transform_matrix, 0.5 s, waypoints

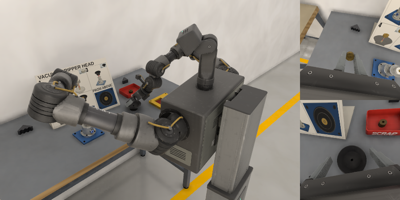R 589 -210 60, 65 7 -76, 10 -99 -1, 110. L 645 329 220, 64 8 -76, -10 -98 -18, 22. Base. Camera -357 896 968, 51 -68 -53, -80 -60 0
right matrix: 0.752 0.103 0.651 0.589 0.073 -0.995 0.072 -0.210 0.655 -0.007 -0.756 0.060; gripper: 0.110
left matrix: 0.759 -0.101 0.643 0.645 -0.193 -0.978 0.075 0.329 0.622 -0.181 -0.762 0.220; gripper: 0.022
base: 0.000 0.000 0.000

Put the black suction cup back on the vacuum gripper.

right matrix: 0.753 0.094 0.651 0.590 0.067 -0.996 0.067 -0.210 0.654 -0.007 -0.756 0.033
left matrix: 0.759 -0.100 0.643 0.645 -0.193 -0.978 0.075 0.329 0.622 -0.181 -0.762 0.220; gripper: 0.013
